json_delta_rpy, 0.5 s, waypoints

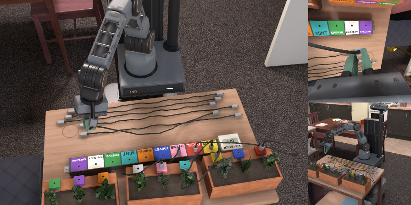R 539 -205 951, 24 -20 -95, 21 -94 25, 12. Base. Camera 1196 -68 1886, -61 7 -79, 11 99 0

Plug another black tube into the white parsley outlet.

{"arm": {"position": {"x": 20.9, "y": 4.3, "z": -43.8}, "rotation": {"roll": 12.4, "pitch": -12.8, "yaw": -14.2}, "grip": 0.00}}
